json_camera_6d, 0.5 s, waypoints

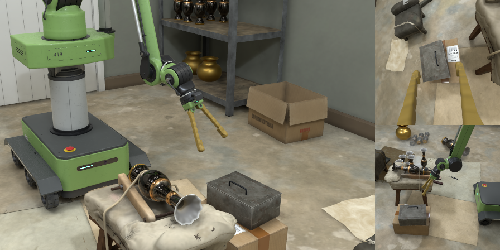R 87 57 1591, 46 88 5, -74 42 -52, 96. Camera 1026, 1 -93 -36
{"arm": {"position": [0.087, 0.057, 1.591], "rotation": [0.479, -0.207, -0.853, -0.745, 0.418, -0.520], "gripper": 0.096}}

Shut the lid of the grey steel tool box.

{"done": true}
